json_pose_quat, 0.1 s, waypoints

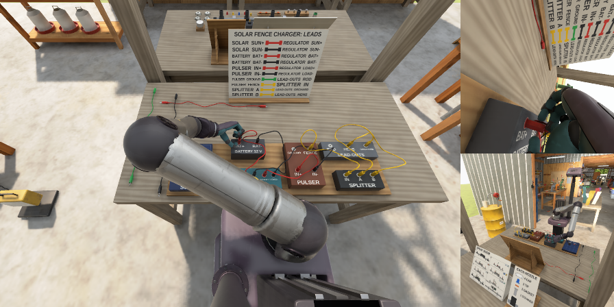R 436 111 939, -39 -69 -61, 88 -47 -4, 14, tips 17 27 106, 17 67 107, 6 44 74, -10 40 68, -21 39 59. Base. Head 0 62. Camera 6 157 1642, 47 0 -88, 0 -100 0
{"arm": {"position": [0.436, 0.111, 0.939], "rotation": [0.211, 0.766, 0.470, -0.386], "gripper": 0.014, "thumb": [0.017, 0.027, 0.106], "index": [0.017, 0.067, 0.107], "middle": [0.006, 0.044, 0.074], "ring": [-0.010, 0.040, 0.068], "little": [-0.021, 0.039, 0.059]}, "base": [0.000, 0.000, 0.000], "head": [-0.001, 1.081]}

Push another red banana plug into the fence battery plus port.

{"arm": {"position": [0.440, 0.119, 0.947], "rotation": [0.210, 0.766, 0.470, -0.385], "gripper": 0.015, "thumb": [0.017, 0.025, 0.106], "index": [0.017, 0.069, 0.107], "ring": [-0.010, 0.040, 0.069]}, "head": [0.002, 1.077]}
